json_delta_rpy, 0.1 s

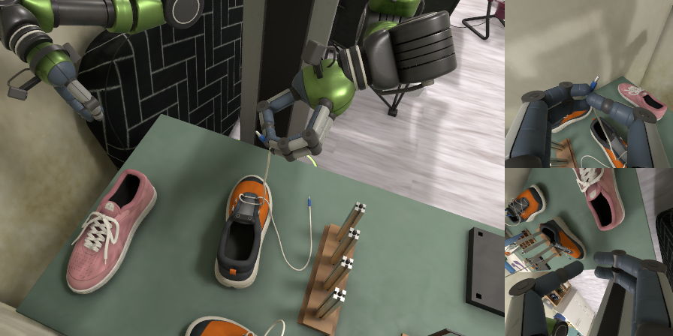R 424 -290 272, 11 49 -87, -49 -73 -47, 13, tips 0 -16 129, 12 14 131, -12 14 131. L 519 45 409, 77 -52 -37, -62 -75 -24, 0, tips 0 5 129, 12 -7 132, -12 -5 131. Base. Camera 810 71 790, -55 -8 -83, -22 98 4

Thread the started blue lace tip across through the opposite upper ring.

{"left": {"position": {"x": 0.2, "y": 0.0, "z": 2.9}}}
